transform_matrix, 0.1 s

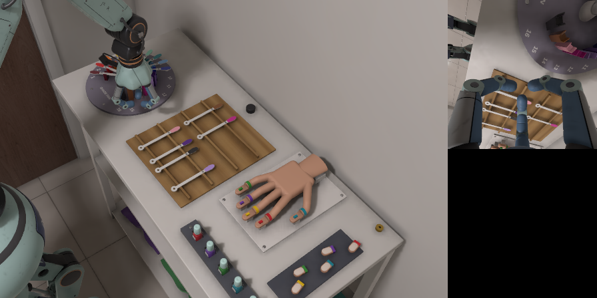R 428 135 885, -1 2 -100, 100 -4 -1, 21, tips 0 -19 133, 16 9 133, -16 9 133. Base. Camera 78 -766 1829, 37 52 -77, 82 -57 0
matrix: 0.036 0.999 -0.008 0.428 0.999 -0.036 0.021 0.135 0.020 -0.009 -1.000 0.885; gripper: 0.021; thumb: 0.000 -0.019 0.133; index: 0.016 0.009 0.133; middle: -0.016 0.009 0.133
base: 0.000 0.000 0.000

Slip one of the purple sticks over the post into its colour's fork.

matrix: -0.104 0.995 0.000 0.408 0.995 0.104 0.006 0.073 0.006 0.001 -1.000 0.880; gripper: 0.022; middle: -0.017 0.009 0.133
